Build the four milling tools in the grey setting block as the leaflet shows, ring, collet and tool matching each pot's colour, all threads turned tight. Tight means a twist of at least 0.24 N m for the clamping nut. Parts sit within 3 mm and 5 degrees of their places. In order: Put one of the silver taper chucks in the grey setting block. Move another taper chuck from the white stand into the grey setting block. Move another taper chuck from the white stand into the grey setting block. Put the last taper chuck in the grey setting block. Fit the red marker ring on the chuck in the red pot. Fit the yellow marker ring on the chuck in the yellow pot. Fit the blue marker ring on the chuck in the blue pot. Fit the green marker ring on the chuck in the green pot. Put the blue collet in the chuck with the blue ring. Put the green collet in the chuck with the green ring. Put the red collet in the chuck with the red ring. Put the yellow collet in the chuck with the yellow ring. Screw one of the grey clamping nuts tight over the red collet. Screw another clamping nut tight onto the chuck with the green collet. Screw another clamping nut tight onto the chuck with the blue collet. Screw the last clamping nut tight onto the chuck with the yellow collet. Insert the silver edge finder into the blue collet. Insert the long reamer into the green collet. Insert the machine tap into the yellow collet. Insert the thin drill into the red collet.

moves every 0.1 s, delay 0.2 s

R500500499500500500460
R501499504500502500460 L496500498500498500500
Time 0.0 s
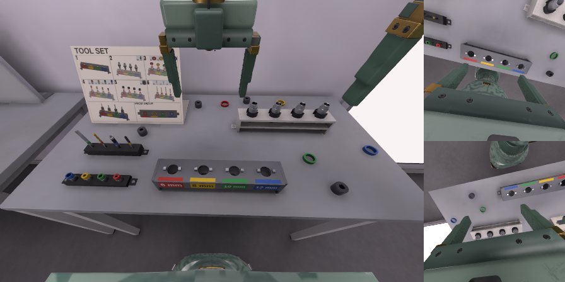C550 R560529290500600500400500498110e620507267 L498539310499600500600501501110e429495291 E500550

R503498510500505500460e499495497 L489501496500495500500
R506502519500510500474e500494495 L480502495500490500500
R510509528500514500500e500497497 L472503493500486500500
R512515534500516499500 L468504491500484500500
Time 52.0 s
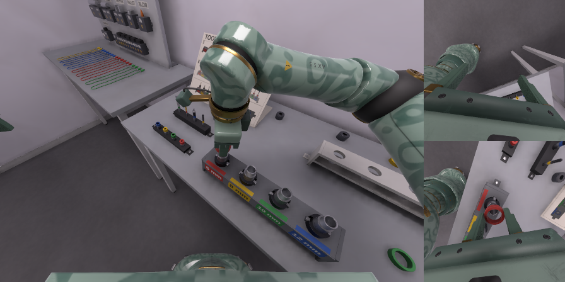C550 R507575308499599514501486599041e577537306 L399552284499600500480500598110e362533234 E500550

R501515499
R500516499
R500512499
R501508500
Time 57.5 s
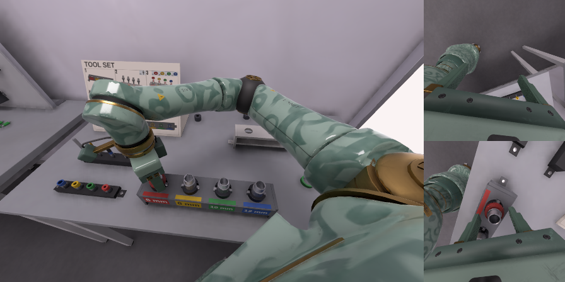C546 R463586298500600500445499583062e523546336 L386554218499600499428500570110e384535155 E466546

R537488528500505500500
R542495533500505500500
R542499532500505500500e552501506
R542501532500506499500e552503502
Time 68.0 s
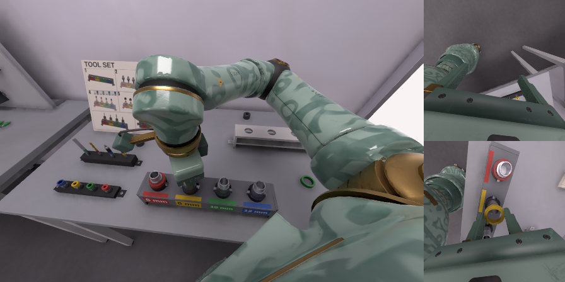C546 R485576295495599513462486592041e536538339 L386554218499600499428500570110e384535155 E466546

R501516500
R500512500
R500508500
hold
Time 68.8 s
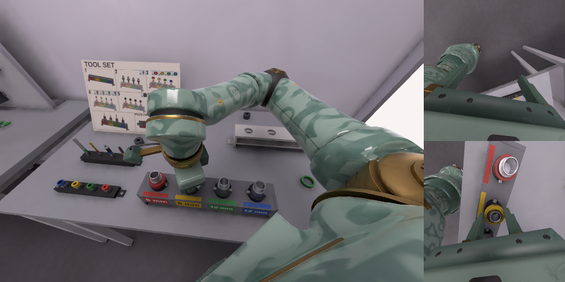C546 R485585296494599513463485592041e537544340 L386554218499600499428500570110e384535155 E466546

R500502500493500497500
R500504500492500497500
R501505499492500497500
R501507499
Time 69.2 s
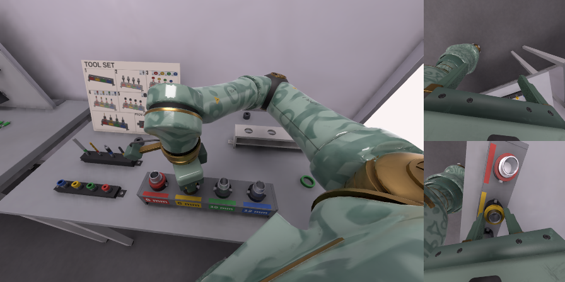C546 R485585296496600508462491592041e538546340 L386554218499600499428500570110e384535155 E466546

R501508500
R500508500
R500505499
R500502499
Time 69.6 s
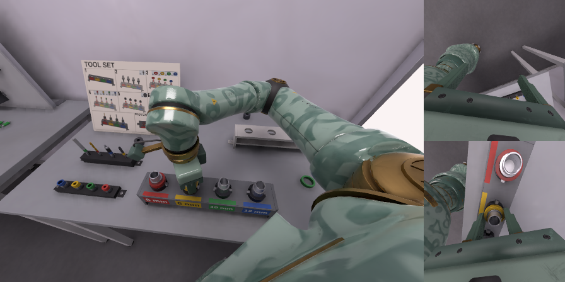C546 R485589296499600501462499593041e540550340 L386554218499600499428500570110e384535155 E466546

hold
hold
R500501500500500500521
hold
hold
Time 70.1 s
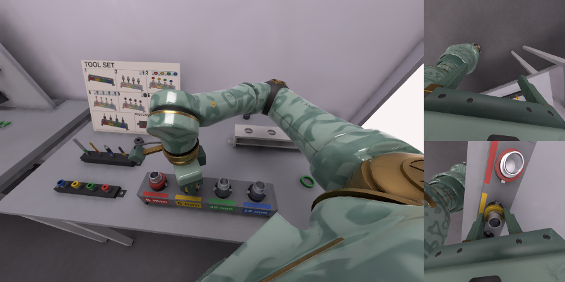C546 R485589296499600501462499593043e540550340 L386554218499600499428500570110e384535155 E466546

hold
R501495499
R501488500
R500480500
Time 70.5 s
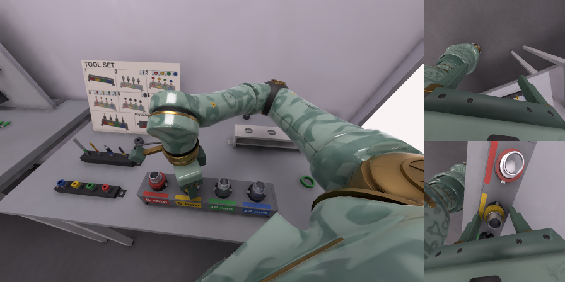C546 R485590296499600501462499593062e540551340 L386554218499600499428500570110e384535155 E466546

R500472500
R500471500
R500477500
R500487499
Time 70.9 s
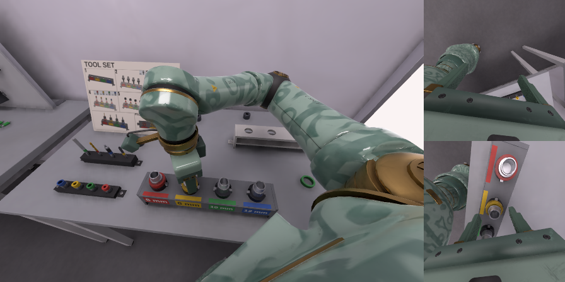C546 R485580296499600501462499593062e539545340 L386554218499600499428500570110e384535155 E466546

hold
R500498500
hold
R501500500
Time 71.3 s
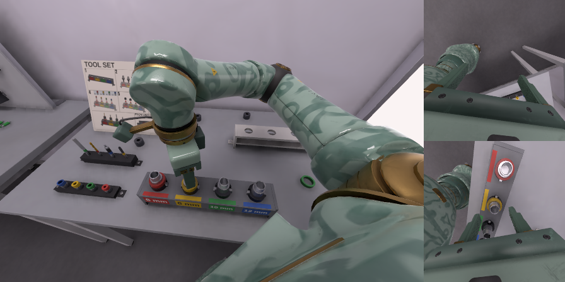C546 R485575296499600501462499593062e538541340 L386554218499600499428500570110e384535155 E466546

B498498496
B493495484
B487490468
B480485453
B475482441
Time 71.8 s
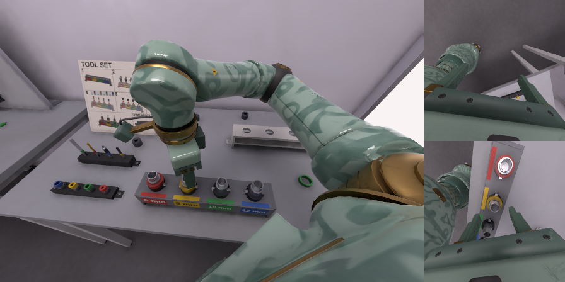C546 R485576296499600501462499593062e539541340 L386554218500600499428500570110e384535155 E466546

B472481434
B472481434
B474481438
B478484448
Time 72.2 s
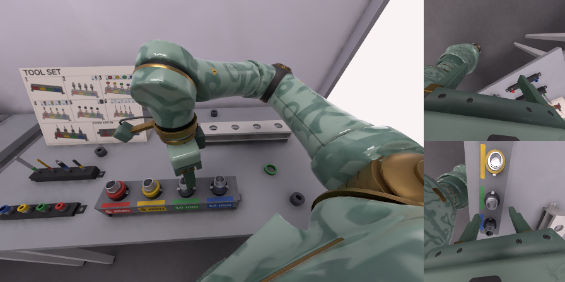C546 R485575296499600501462499593062e538541340 L386553218499600499428500570110e383535155 E466546

B484489463
B491493479
hold
hold
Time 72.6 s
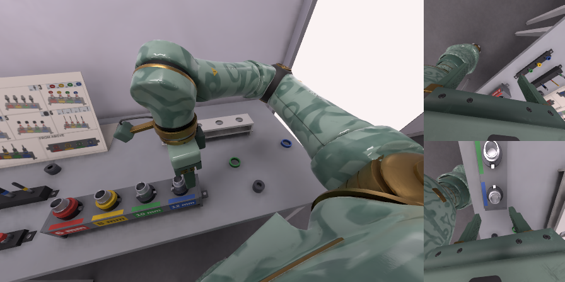C546 R485575296499600501462499593062e538541340 L386553218499600499428500570110e383535155 E466546

hold
hold
hold
hold
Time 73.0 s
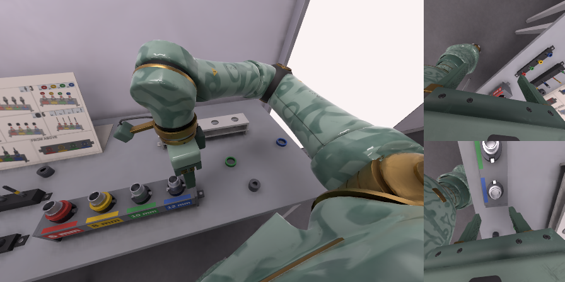C546 R485576296499600501462499593062e539541340 L386554218499600499428500570110e384535155 E466546

R501500501
R508501504
R516503509500499500500
R525506517500498500500
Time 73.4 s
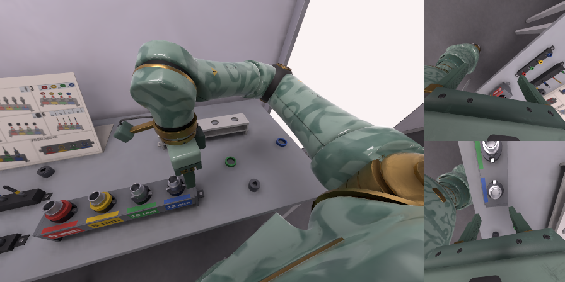C546 R485576296499600501462499593062e539541340 L386554218499600499428500570110e384535155 E466546

R533508522500498500500
R539509525500498500500
R541509527500498500500
R541509527500497499500
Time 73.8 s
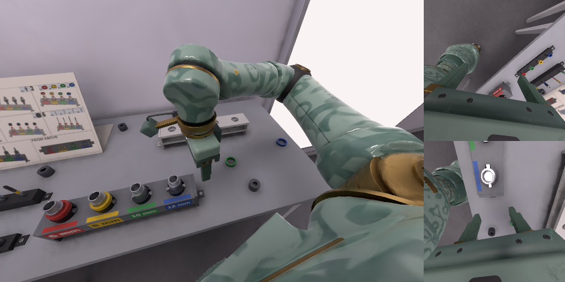C546 R493577301499600501460499592062e553542341 L386554218499600499428500570110e384535155 E466546

R542510527500497499500
R542510527
R541510528501498500500
R542510528501497499500
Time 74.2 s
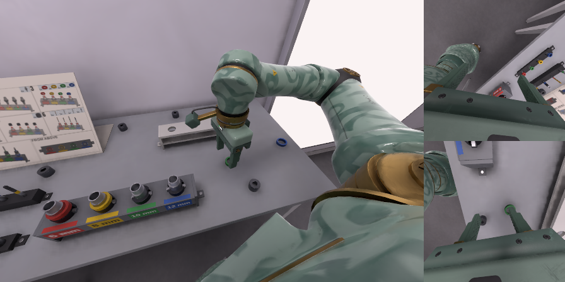C546 R512582314499600500456499590062e580542335 L386554218499600499428500570110e384535155 E466546

R541510527501497499500
R541511527500498499500
R542511527500498499500
R542512527501498500500
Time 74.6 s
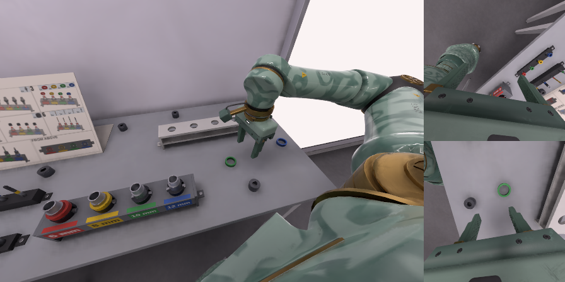C546 R529587326499600501453499588062e601542322 L386554218499600499428500570110e384535155 E466546

R541512527501497500500
R541512527
R541512527500498499500
R541513527500497499500
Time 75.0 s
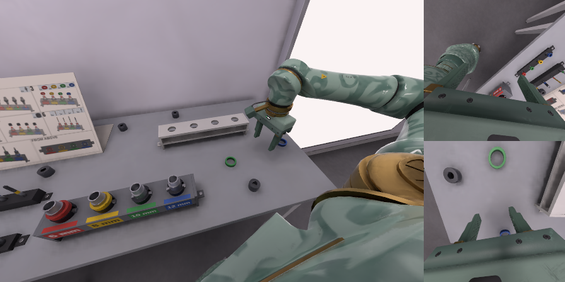C546 R546592338498600500450499587062e614540309 L386554218499600499428500570110e384535155 E466546

R540514526
R537515525501498499500
R532515522501498499500
R522513515501498500500
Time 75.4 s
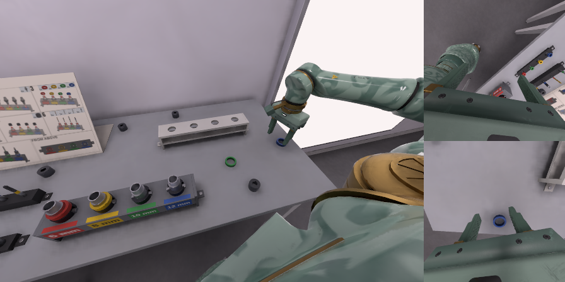C546 R564598350499600500447499585062e618537302 L386554218499600499428500570110e384535155 E466546

R514511509
R507506504
hold
hold
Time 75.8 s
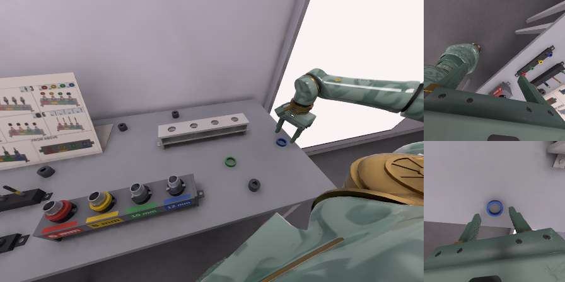C546 R574603357499600501445499583062e619537301 L386554218499600499428500570110e384535155 E466546

R499500500
R499501500
R498507500
R498513499
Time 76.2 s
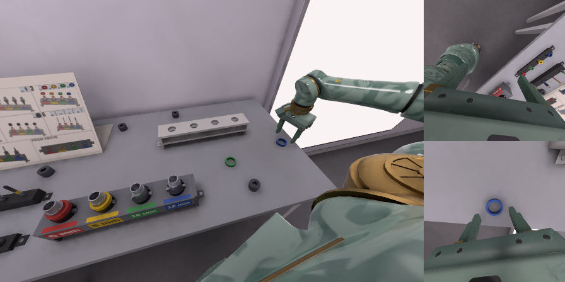C546 R575604357499600501445498583062e619537301 L386554218499600499428500570110e384535155 E466546

R498516499499500500500
R499516499
R500511500
R500505500
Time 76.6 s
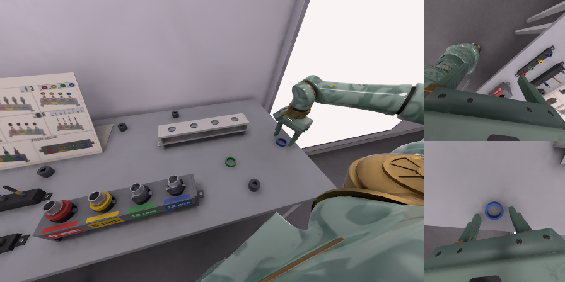C546 R574608357499600501445499584062e618537302 L386554218499600499428500570110e384535155 E466546

hold
hold
R501500500500500500460
R501500500500500500460
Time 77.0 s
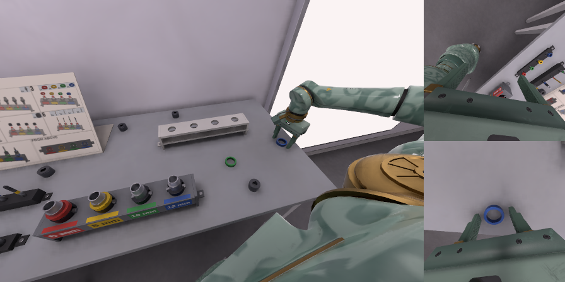C546 R573612357499600500445499584062e618538303 L386554218499600499428500570110e384535155 E466546

R500499499500500500460
R500499499500500500490
R500499500501500500490
R500500500500500500490
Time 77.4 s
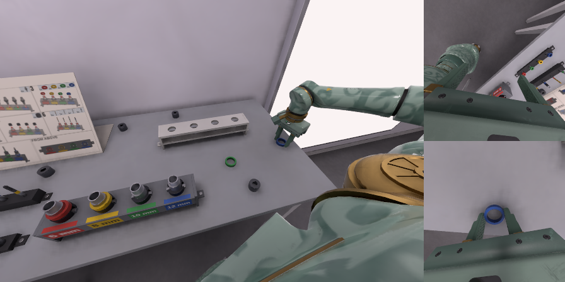C546 R574612357499600500445499583041e618538303 L386554218499600499428500570110e384535155 E466546

hold
hold
hold
hold
